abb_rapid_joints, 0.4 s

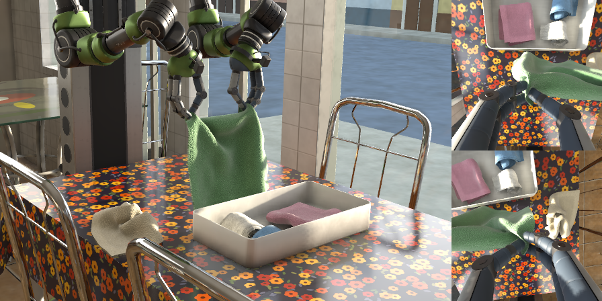R joints -11 12 101 39 -98 111, 536 -65 1059, 6 0 -100, -1 -100 0, 0, tips 0 -11 144, 12 3 146, -12 4 147. L joints -5 11 102 40 -102 106, 536 114 1061, 7 0 -100, 0 -100 0, 0, tips 0 10 144, 12 -6 147, -12 -5 147. Torso joints 804. Base. Camera 1882 -880 1391, -79 55 -26, 57 82 2
T_ROB_R: MoveAbsJ [-11.1,12.1,100.5,38.5,-97.6,110.5], vmax, fine, tool0;
T_ROB_R: g_MoveTo 0.0;
T_ROB_R: Set_thumb [0.0,-10.8,144.3];
T_ROB_R: Set_index [11.5,2.7,145.8];
T_ROB_R: Set_middle [-11.5,3.8,146.6];
T_ROB_L: MoveAbsJ [-4.8,11.2,102.0,40.4,-101.8,105.8], vmax, fine, tool0;
T_ROB_L: g_MoveTo 0.0;
T_ROB_L: Set_thumb [0.0,9.9,144.3];
T_ROB_L: Set_index [11.5,-6.4,146.5];
T_ROB_L: Set_middle [-11.5,-5.0,146.7];
Set_torso [803.7];
Set_base [0.0,0.0,0.0];

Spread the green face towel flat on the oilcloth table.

T_ROB_R: MoveAbsJ [-11.1,12.1,100.6,38.5,-97.6,110.5], vmax, fine, tool0;
T_ROB_R: Set_thumb [0.0,14.4,129.9];
T_ROB_R: Set_index [11.5,-16.5,135.0];
T_ROB_R: Set_middle [-11.5,-17.7,134.8];
T_ROB_L: MoveAbsJ [-4.7,11.0,102.2,40.5,-101.7,105.6], vmax, fine, tool0;
T_ROB_L: Set_thumb [0.0,-15.1,130.2];
T_ROB_L: Set_index [11.5,15.1,135.0];
T_ROB_L: Set_middle [-11.5,16.8,134.5];
Set_base [0.1,0.0,0.0];
